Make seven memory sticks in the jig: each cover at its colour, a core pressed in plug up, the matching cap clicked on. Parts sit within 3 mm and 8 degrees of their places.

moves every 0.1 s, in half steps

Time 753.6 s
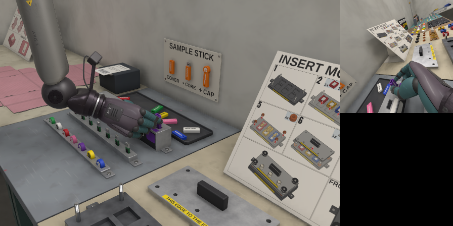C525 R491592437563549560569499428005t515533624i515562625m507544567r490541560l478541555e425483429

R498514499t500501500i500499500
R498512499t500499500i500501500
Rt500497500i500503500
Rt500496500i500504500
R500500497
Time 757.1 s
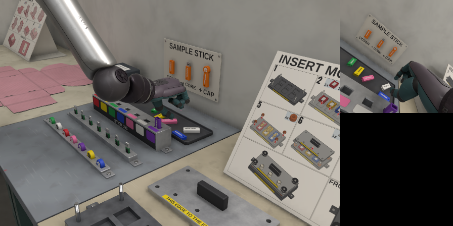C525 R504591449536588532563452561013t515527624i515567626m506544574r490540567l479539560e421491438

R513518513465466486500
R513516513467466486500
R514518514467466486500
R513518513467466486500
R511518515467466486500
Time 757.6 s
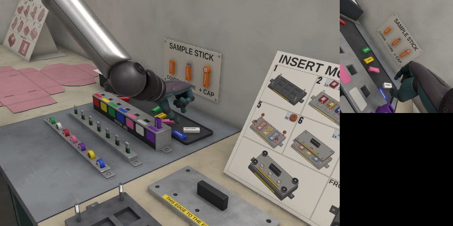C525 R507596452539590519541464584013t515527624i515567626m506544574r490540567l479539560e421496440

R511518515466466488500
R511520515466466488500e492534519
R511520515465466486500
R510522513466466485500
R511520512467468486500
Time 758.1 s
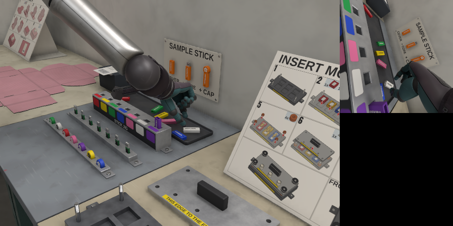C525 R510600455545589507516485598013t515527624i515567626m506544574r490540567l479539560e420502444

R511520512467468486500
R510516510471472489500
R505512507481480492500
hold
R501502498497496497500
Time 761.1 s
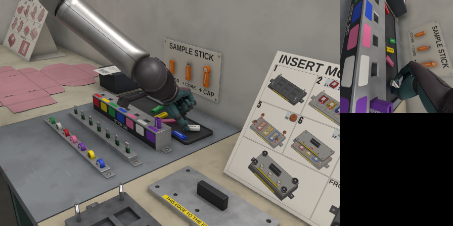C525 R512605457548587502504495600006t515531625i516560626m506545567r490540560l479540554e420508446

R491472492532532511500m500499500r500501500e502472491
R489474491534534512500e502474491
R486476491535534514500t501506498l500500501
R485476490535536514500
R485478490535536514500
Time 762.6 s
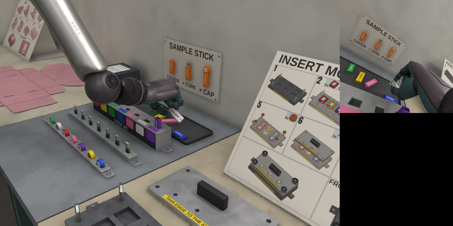C525 R501592453539584538573447543006t515531624i516560626m506544568r490541560l478540555e419491440

R478484489534534512500
R478484489534536512500
R478484489534536512500
R476486488535536514500
R476486488535534514500
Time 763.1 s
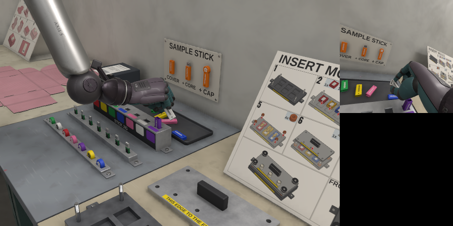C525 R497589451542577547585448509006t515531624i516560626m506544568r490541560l478540555e418487438

R476486488535534514500
R476488488534534512500
R476488488535536511500
R475488490534536512500
R475490490534534512500
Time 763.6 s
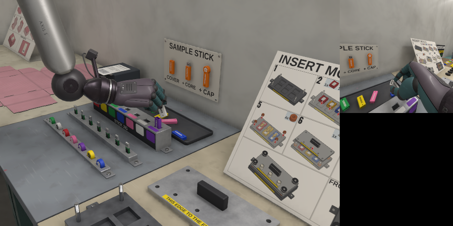C525 R492586449549568554587458475006t515531624i516560626m506544568r490541560l478540555e417483436

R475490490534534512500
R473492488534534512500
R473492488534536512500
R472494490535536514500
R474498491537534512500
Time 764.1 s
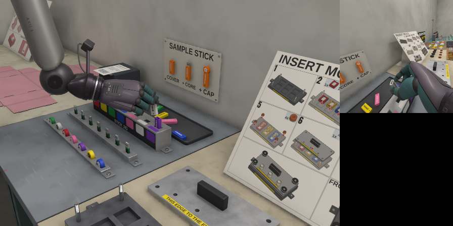C525 R487584448557559557580475446006t515531624i516560626m506544568r490541560l478540555e415479435

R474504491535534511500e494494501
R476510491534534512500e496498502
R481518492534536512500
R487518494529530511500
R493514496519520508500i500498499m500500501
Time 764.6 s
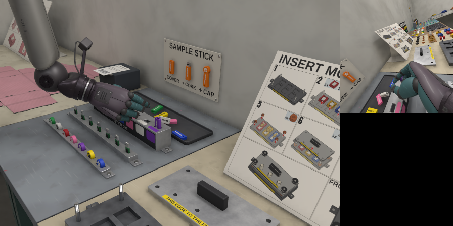C525 R484587446566551556566497425000t516537623i517555625m506544568r490541560l478540555e415478435

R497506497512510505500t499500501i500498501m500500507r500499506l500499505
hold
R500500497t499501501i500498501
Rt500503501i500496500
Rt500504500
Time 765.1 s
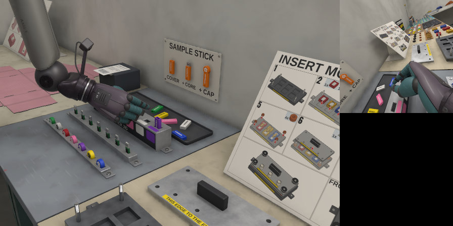C525 R483587446567550556564501423000t515538625i516552626m506544574r490540566l478539560e415478434

Rt500505500
Rt500503499i500497499
R500498500t501506498i501495498m500500498r500500498l501500498
R502500525493494505500t500502499i500499500l501500499
R508504559484488513500t500496500i498511502m500500499r500500499
R514510587478482521500t500490500i498516501m500500501r500500501l500500501
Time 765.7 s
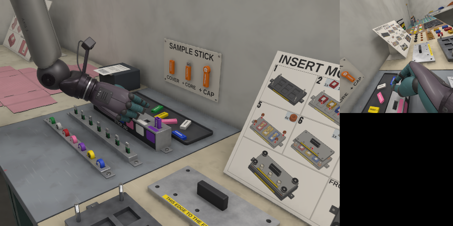C525 R484588450564553555566500425000t515538625i517551625m506544573r490540565l479539559e414478435

R517516599475480524500t500489500i499511500
R517522602474478522500i499510499
R517528602474478522500
R517532602472478524500
R515534601472478524500
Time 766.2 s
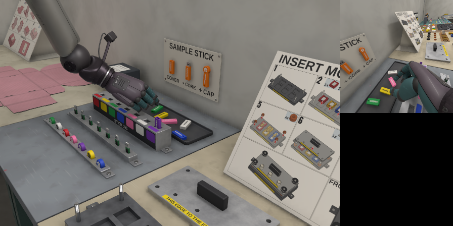C525 R487594471546573551576498435013t515527625i515566626m506544574r490540566l479539559e411479438

R514538600474478525500
R513542597475478524500
R511538571480482517500
R507528542485488511500
R503514515
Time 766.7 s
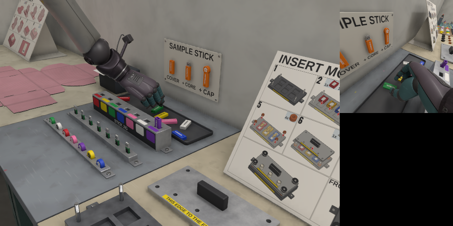C525 R489602488528586543584500446013t515527625i515566626m506544574r490540566l479539559e415488441

hold
hold
hold
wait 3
R500510497
R498520496
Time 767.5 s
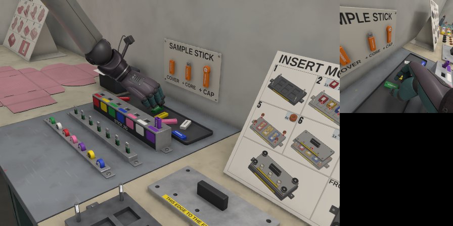C525 R489603489527587542585500447013t515527625i515566626m506544574r490540566l479539559e416489441

R498528496
R500524497t500507500i500493500
R500518497
R500510497t500507500i501492500
Rt500502499i501496499
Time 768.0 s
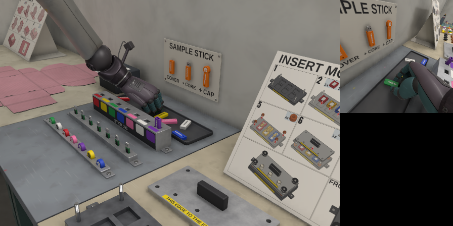C525 R489608489527586542585500447006t515531625i515562627m506544574r490540566l479539559e416492442

R500506497t500506498i501492497m500500499r500500499l500500499
Rt500507498i501492497m500500497r500500497l500500497
hold
Rt499507498m500500497r500500497
Rm500500497r500500497l501501498
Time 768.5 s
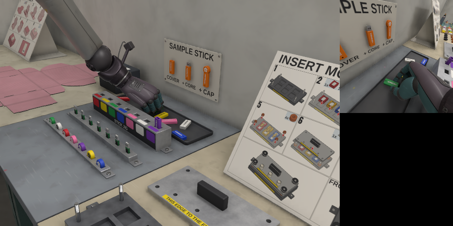C525 R489608489527586543585500447006t516531625i516560626m506544571r490540563l478539557e417492442

R500500497
R500488497m500500497r500501498l500501498
R497478497495494496500
R494472495489482488500i501494499m500500498
R488472493483472480500t501506499i501495499
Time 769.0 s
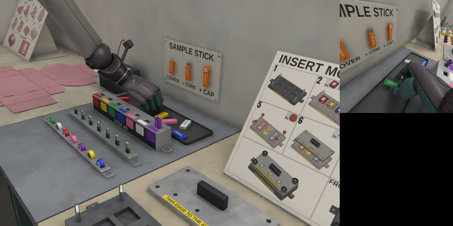C525 R489605489527587541586497450006t515531624i516560626m506544567r490541560l478540554e415490442

R485478493479466475500
R484480494479466472500i501494498m500500501
R482482493476466472500
R482482490476466472500
R482482490478464474500
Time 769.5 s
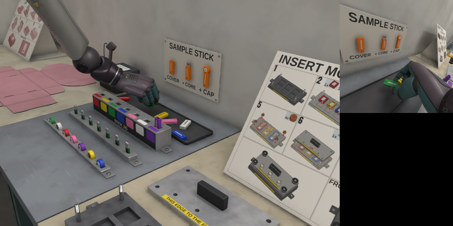C525 R486601488534588534593474474006t515531625i516560626m506544568r490541560l478540554e408489447

R482482490478464474500
R482482490478464474500
R481484492478464474500
R482484490478464474500
R480484489478466474500
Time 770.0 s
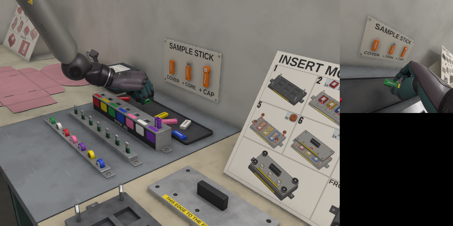C525 R482598486542586530589455504006t515531625i516560626m506544568r490541560l478540554e404488448

R480484489478466474500
R480484489477466471500
R480484489477464471500
R480486489478464474500
R480486489478464474500
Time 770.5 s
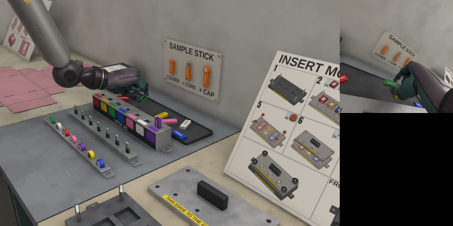C525 R479595484552581528574441534006t515531625i516560626m506544568r490541560l478540554e400488450

R482486488478464474500
R482486488478464474500
R480486489478464474500
R480486489478466474500e481512513
R480486486478466474500
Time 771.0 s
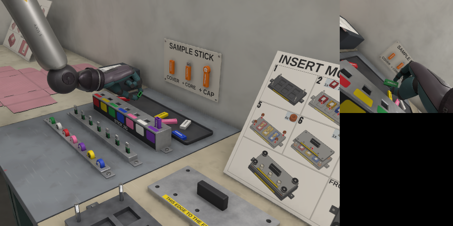C525 R475592482560575529550438560006t515531625i516560626m506544568r490541560l478540554e398490452

R482486488478466474500
R480488486476464472500
R482488488476464472500
R480488486476464472500
R480488486478464474500
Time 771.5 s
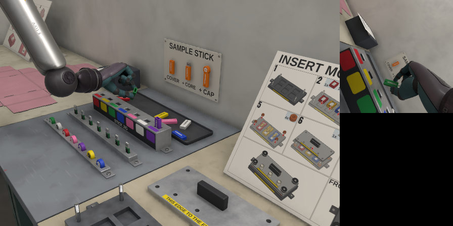C525 R471589480566568532520443580006t515531625i516560626m506544568r490541560l478540554e394492454

R480488486478464474500t502507499i500495499
R480488486478466474500
R480490486478466474500
R480490486478466474500
R480492486478464474500
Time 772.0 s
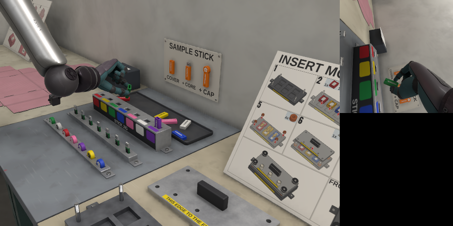C525 R467587478569561538489456589006t516532625i515561626m506544568r490541560l478540554e392495456

R480490486478464474500
R480492486478464474500e480522515
R479494485478464474500
R480498483475464474500
R480502483475466474500t500505498i501493498
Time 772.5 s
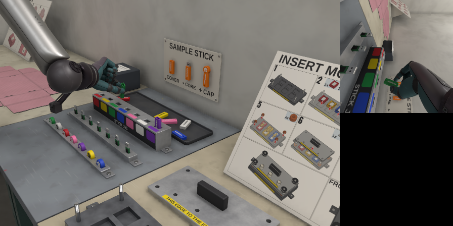C525 R463585476569554547459476588006t516532625i515561626m506544568r490541560l478540554e388499459

R483508486478466474500
R488514490478466474500
R494516492482470478500
R497512495487478484500
hold
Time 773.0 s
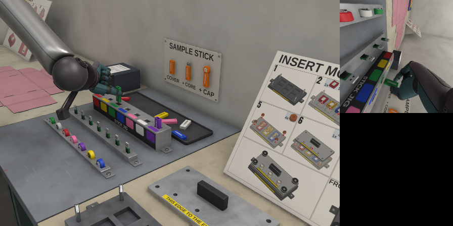C525 R461588474567550554438498578006t516532625i515560626m506544568r490541560l478540554e386506461

R500500497497496497500
hold
hold
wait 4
R498502496498498499500
R498508496500494497500
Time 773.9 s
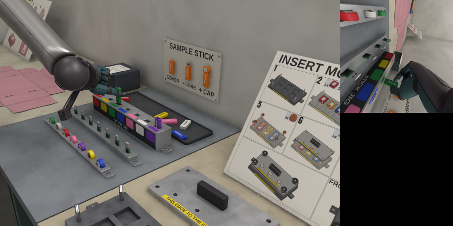C525 R461588474567550555436500577006t516532625i515560626m506544568r490541560l478540554e386506461

R498512496t499506498
R500516497
R498516499
R498516499500500500500
R500516497
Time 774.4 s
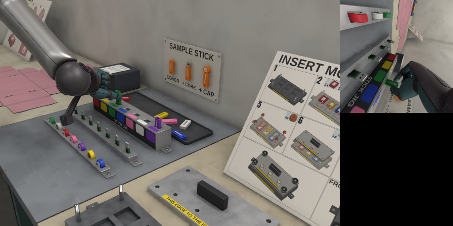C525 R460591474566550556435501576006t515532624i515561626m506544568r490541560l478540554e387509462

R500516497t500504499i501496499
R500514497t500501500i500498500
R500512497t500499500i500501500
Rt500497500i499503500
Rt500495500i499505500
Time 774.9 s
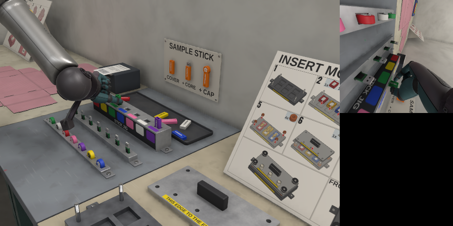C525 R460594474566550556435501576008t515530624i515562626m506544568r490541560l478540554e388511462

Rt500495500i500506499m500500502r500500502l500500502
Rt500498500i500504499m500499504l500499504
Ri500501499
Rt500501500m500499503r500500502l501499503
R500488497m500500502e494500501
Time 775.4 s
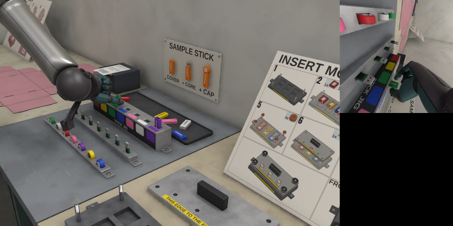C525 R460594474566550556435501576014t515526624i515567625m506543572r490541562l478539558e388511462

R500470497m500500502r500500502
R500452500498504506500r499500502
R502442504493508521500
R503444513489514532500r500500502
R504450524485518540500r500499501
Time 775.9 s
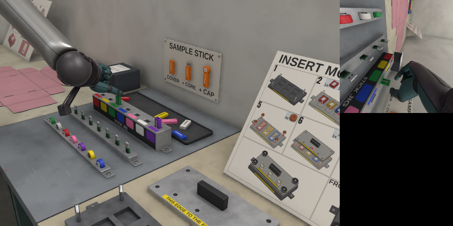C525 R460586475563557552437498578013t515527624i515567625m507543574r490541565l479539559e385503461

R506462536484520541500
R506476546484518544500e482456490
R508490550484518544500
R509502552486518543500
R509510552486520543500
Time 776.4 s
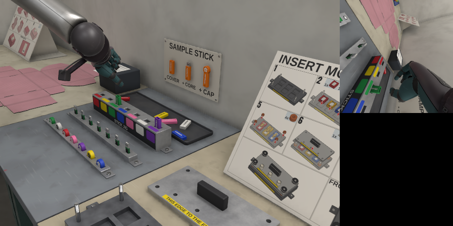C525 R461583484548580537450490586013t515527624i515567625m507543574r490540566l479539559e382494458

R509516549486520543500
R507518548486520543500
R509520546486520543500
R509524546486520543500
R509526546486518543500e537534502
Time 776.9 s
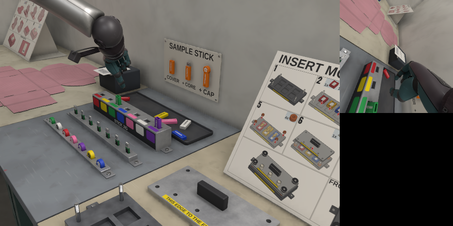C525 R462588494525594522467487593013t515527624i515567625m507543574r490540566l479539559e388495458

R510528545486518543500
R508530543486518543500
R508530543486520543500
R510530542486520543500
R510532542486520543500
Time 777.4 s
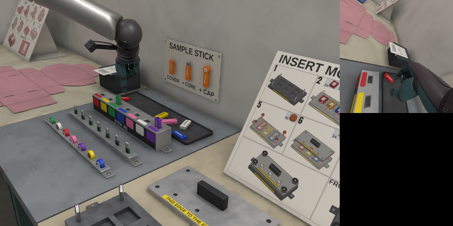C525 R463595503497599510483490598013t515527624i515567625m507543574r490540566l479539559e397504457

R510532542486520543500
R511534540486520543500
R509534539486518543500
R507530532488516537500
R503520521492512525500
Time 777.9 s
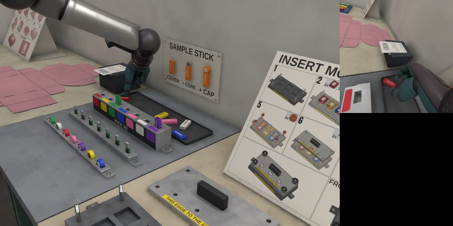C525 R464602512468595501498498600013t515527624i515567625m507543574r490540566l479539559e410518454

hold
R500500503
hold
R501498498500500500500
hold
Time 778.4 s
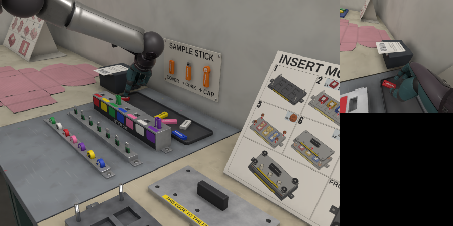C525 R464603513463593501501500600013t515527624i515567625m507543574r490540566l479539559e413521452

hold
hold
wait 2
R498510496
R498522496
R498528496
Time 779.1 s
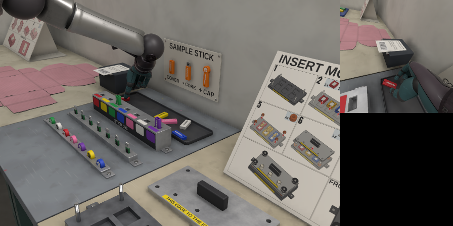C525 R464605513463593500501500600013t515527624i515567625m507543574r490540566l479539559e413522452

R500524497t500505500i500496500
R500516497
R500510497t500505500i500496500
Rt500504500i501495500
Rt499505500
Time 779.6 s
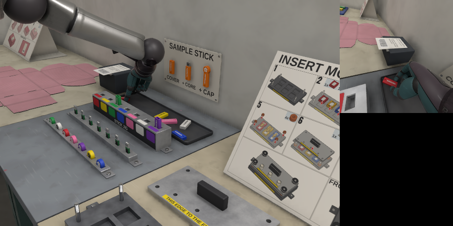C525 R464608513463593500501500600007t516531625i516562626m507543574r490540566l479539559e414524452

Rt499503500i500499500
Rt499505499i500497499
R497506497t499506498i500495498m500500497r500500497l500500498
Rt499508497i501493498
Rm500500497r500500497l501500497
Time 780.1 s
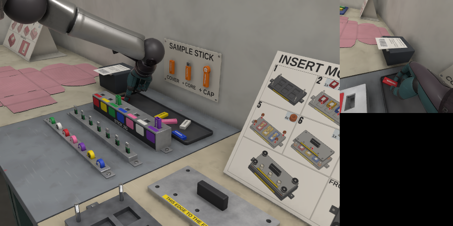C525 R464608513463593500501500600005t516532624i516561625m507543571r490540563l479539557e414524452

Rt499507498m500500497r500500497
R497498497m500500497l501501498
R497486497m500500497r500501498l500501498
R495474496504498493500
R489462491508492481500t500506499i501495499m500501498r500501499l500501499
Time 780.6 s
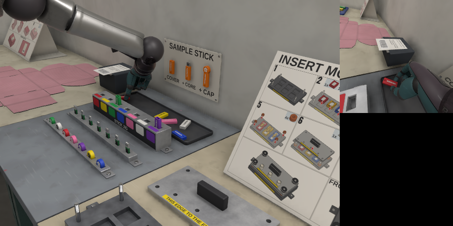C525 R464606513464593501500499600005t515532624i516561625m507544568r490541560l479540554e413523452

R483458486511488468500m500500499r500501499
R478458482515484460500
R477460478514484457500t501505499m500500501
R476464475514484457500r500500501l500499501e425442521
R476464475514484457500
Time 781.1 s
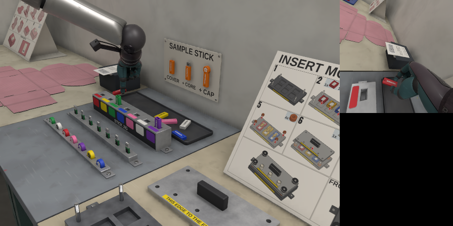C525 R461598510491599508489491599006t515532625i516562626m507544568r490541560l478540554e399508458

R476466475514484457500t501506498i500494498
R475466477516484456500i500493498r500500499
R475466474514484457500t501507498m500500499l501501499
R473468473514484457500t501506499i501494499
R475468471514484457500t501505499i501495499
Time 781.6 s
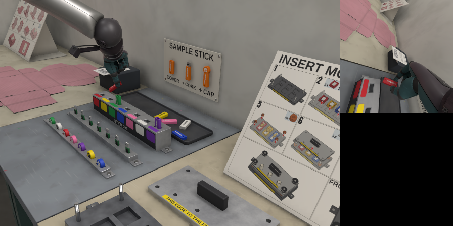C525 R457591505520596520474486595005t516532624i515561626m507544567r490541560l479541554e385498459

R473470473514484457500m500500501e438476503
R475472474516484456500t500505499
R473474473516484456500r500500501l500499501
R475474471516484456500
R473476470514484457500
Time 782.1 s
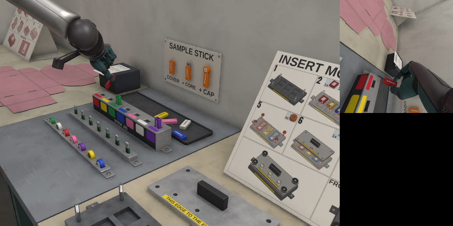C525 R452585501545582534459486590006t516532625i516561626m507544568r490541560l479540555e373494460

R473478470514484457500
R471482469514484457500
R471486466514484457500e457524508
R473498467514484457500e460542514
R474510468516484456500
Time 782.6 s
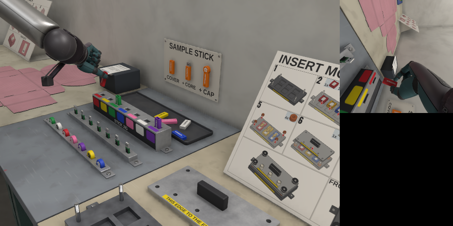C525 R447582495563562548445492583006t516532625i516561626m507544568r490541561l479540555e364497461

R480526473516484456500
R485536480516484456500
R493536486513488462500
R495526491510492475500
R498512493506496487500
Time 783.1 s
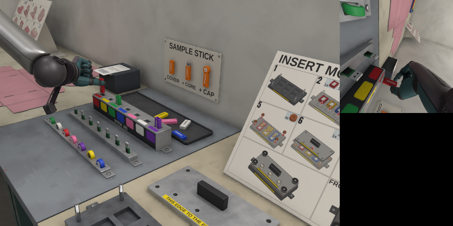C525 R445587493571539558437500577006t516532625i516561626m507544568r490541561l479540555e361511464

hold
R500500497
hold
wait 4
R500502497502498501500
R501506496503496503500
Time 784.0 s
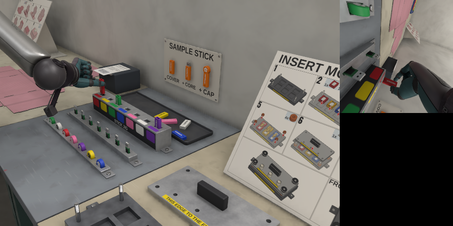C525 R445588493571538560436499577006t516532625i516561626m507544568r490541561l479540555e362512464

R501512496
R500514497502496501500
R498516499
R500516497
R501516498
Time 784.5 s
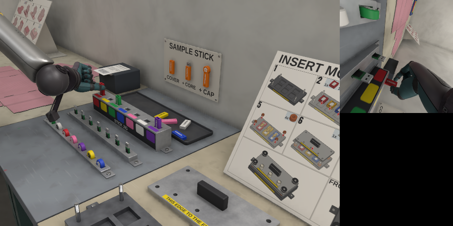C525 R445591493569538561434498575006t516532625i516561626m507544568r490541561l479540555e364515465

R501516496t501504499i500496499
R500514497t500501500i500499500
R500510497t500499500i500501500
Rt500497500i500503500
R500502497t500495500i500505500
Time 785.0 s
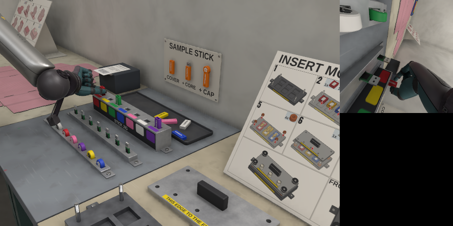C525 R445594492569538561434498575009t516530625i516564626m507544568r490541561l479540555e365517465

Rm500500502r500500502l500500502
Rt499497500
Ri499500499r500500503
Rt499500499m499500502l500500502
Rr500500502
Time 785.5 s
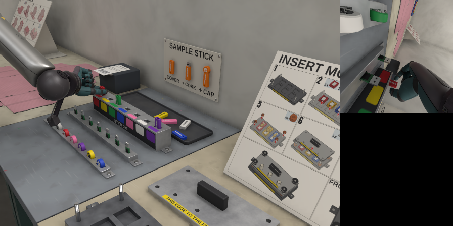C525 R445594492569538561434498575013t515527624i515566625m506544571r490541564l478540558e365517465

Rm500500502r500500502l500500502
Rm500500502
R500488497m500500502r500499501
R500470497m500500502l501499501
R503456497503508503500m500500502
R509452495508522509500
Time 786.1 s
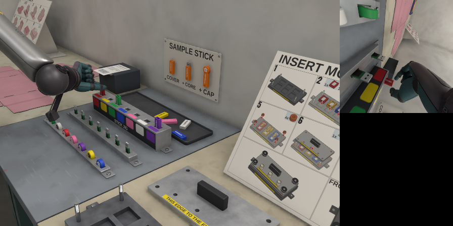C525 R445589492570538560436497577013t515527624i515567625m506544574r491540566l479539560e364514465

R519460492511534515500e484448492
R529470487512542517500
R536480485513544519500
R540486483514544517500
R541494482514544517500
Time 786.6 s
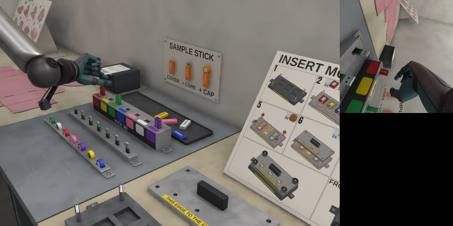C525 R452585490580543542462483591013t515527624i515567625m506544574r491540566l479539560e363504463

R542496480513544519500
R542500480513544519500
R542500480513546519500
R541502482513546519500
R542502483513544519500
